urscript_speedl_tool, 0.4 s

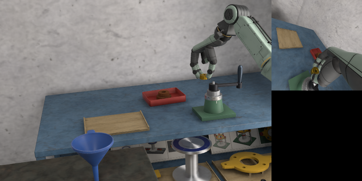R 238 410 1389, -1 100 1, -71 -1 70, 22, tips 20 33 148, 31 74 150, 7 74 150, -13 52 67. Camera 584, -2 32 95, 100 6 0

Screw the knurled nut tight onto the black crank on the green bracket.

speedl(in_tool([-0.063, -0.051, 0.007, 0.00, 0.00, 0.00]), a=5)
rq_move(239)
set_thumb([0.000, 0.000, 0.000])
set_index([0.000, 0.000, 0.000])
set_middle([0.000, 0.000, 0.000])
set_ring([0.000, 0.000, 0.000])
